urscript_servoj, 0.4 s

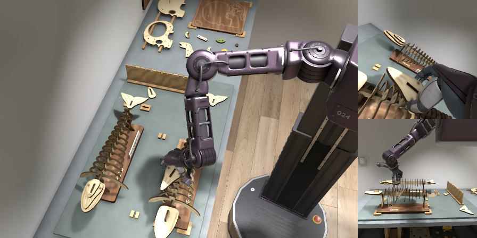R joints 82 68 -122 100 50 -80 142, 387 -442 219, -1 0 -100, -6 -100 0, 52, tips 12 7 104, 20 70 105, 5 72 105, -9 36 47, -18 35 43. Torso joints 905. Base. Camera 862 -168 1289, -51 -27 -81, -48 88 0
servoj([1.4299, 1.1955, -2.1263, 1.7508, 0.8775, -1.3941, 2.4732])
rq_move(91)
set_thumb([0.012, 0.007, 0.104])
set_index([0.020, 0.070, 0.105])
set_middle([0.005, 0.072, 0.105])
set_ring([-0.009, 0.036, 0.047])
set_little([-0.018, 0.035, 0.043])
set_torso([0.905])
set_base([0.000, 0.000, 0.0000])

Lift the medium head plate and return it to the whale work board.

servoj([1.4413, 0.9593, -2.1091, 1.5235, 0.9181, -1.2952, 2.2860])
rq_move(138)
set_thumb([0.014, 0.035, 0.099])
set_index([0.019, 0.056, 0.104])
set_middle([0.005, 0.058, 0.103])
set_little([-0.018, 0.035, 0.042])
set_torso([0.902])
